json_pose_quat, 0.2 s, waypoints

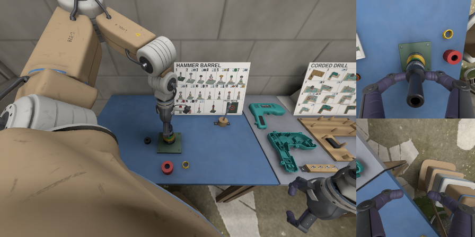R 342 -158 100, 0 0 -100, -99 -12 0, 46, tips 0 -32 130, 0 31 131. L 283 303 121, 1 0 -100, -77 -64 0, 31, tips 0 24 130, 0 -23 131. Base. Head 43 48. Camera 79 54 541, 49 46 -74, 68 -74 0
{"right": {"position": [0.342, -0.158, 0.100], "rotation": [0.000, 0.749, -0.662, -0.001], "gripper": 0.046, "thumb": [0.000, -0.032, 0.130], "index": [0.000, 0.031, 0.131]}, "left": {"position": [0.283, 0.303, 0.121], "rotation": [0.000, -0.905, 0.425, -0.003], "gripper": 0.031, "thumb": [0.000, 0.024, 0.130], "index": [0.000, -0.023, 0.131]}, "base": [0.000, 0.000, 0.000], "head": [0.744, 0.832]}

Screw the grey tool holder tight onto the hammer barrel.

{"right": {"thumb": [0.000, -0.031, 0.130], "index": [0.000, 0.031, 0.130]}, "left": {"position": [0.283, 0.303, 0.120], "rotation": [0.000, -0.830, 0.558, 0.000], "gripper": 0.035, "thumb": [0.000, 0.028, 0.130], "index": [0.000, -0.027, 0.131]}, "head": [0.742, 0.833]}
